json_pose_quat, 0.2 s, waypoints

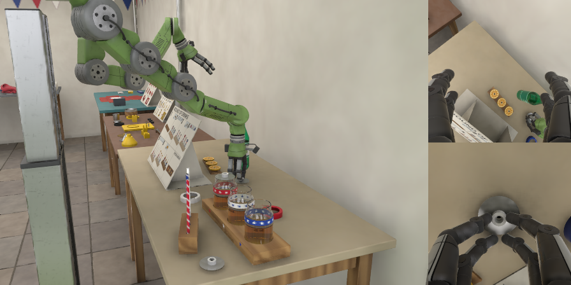R 591 -6 21, 0 0 -100, -64 -77 0, 18, tips 19 -18 147, 18 17 147, -18 10 147, -18 -10 147. L 551 383 415, 51 13 -85, 63 -73 26, 126, tips 18 74 147, 18 -74 147, -18 -74 147, -18 74 147. Base. Camera 34 -1336 543, 31 92 -25, 94 -33 -1
{"right": {"position": [0.591, -0.006, 0.021], "rotation": [0.001, 0.940, -0.340, 0.002], "gripper": 0.018, "thumb": [0.019, -0.018, 0.147], "index": [0.018, 0.017, 0.147], "middle": [-0.018, 0.010, 0.147], "ring": [-0.018, -0.010, 0.147]}, "left": {"position": [0.551, 0.383, 0.415], "rotation": [0.037, 0.890, 0.363, 0.273], "gripper": 0.126, "thumb": [0.018, 0.074, 0.147], "index": [0.018, -0.074, 0.147], "middle": [-0.018, -0.074, 0.147], "ring": [-0.018, 0.074, 0.147]}, "base": [0.000, 0.000, 0.000]}

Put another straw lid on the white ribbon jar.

{"right": {"position": [0.590, -0.006, 0.020], "rotation": [0.001, 0.939, -0.343, 0.003], "gripper": 0.016, "thumb": [0.019, -0.016, 0.147], "index": [0.018, 0.016, 0.146], "middle": [-0.018, 0.005, 0.147], "ring": [-0.018, -0.005, 0.147]}, "left": {"position": [0.551, 0.382, 0.415], "rotation": [0.036, 0.890, 0.363, 0.273]}}
